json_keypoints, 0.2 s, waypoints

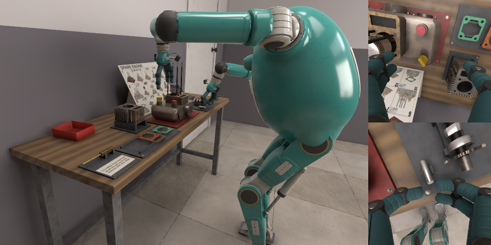R 432 -228 723, 31 0 -95, -34 -93 -11, 16, tips 0 -17 130, 12 16 130, -12 16 130. L 536 111 888, 0 -11 -99, -10 99 -10, 110, tips 0 64 145, 12 -63 146, -12 -62 147. Base. Camera 7 1038 1063, 39 -86 -33, -91 -42 4
{"right": {"points": [394.4, -228.3, 837.5, 437.7, -211.5, 725.4, 425.5, -245.0, 721.4], "thumb": [0.0, -17.3, 129.6], "index": [11.5, 15.8, 130.4], "middle": [-11.5, 15.5, 130.2]}, "left": {"points": [535.7, 124.0, 1007.6, 529.6, 175.6, 881.5, 542.1, 47.2, 895.0], "thumb": [0.0, 64.2, 145.4], "index": [11.5, -62.9, 146.4], "middle": [-11.5, -62.4, 146.7]}, "base": [0.0, 0.0, 0.000]}

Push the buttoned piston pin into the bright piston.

{"right": {"points": [401.7, -228.5, 819.8, 445.2, -211.8, 707.8, 433.2, -245.1, 703.8], "thumb": [0.0, -17.3, 128.8], "index": [11.5, 15.9, 130.4], "middle": [-11.5, 15.7, 130.3]}, "left": {"points": [535.9, 123.7, 1007.2, 529.8, 176.0, 881.2, 542.2, 46.7, 894.6], "thumb": [0.0, 63.8, 145.7], "index": [11.5, -62.7, 146.5], "middle": [-11.5, -62.8, 146.6]}, "base": [0.1, 0.0, 0.000]}
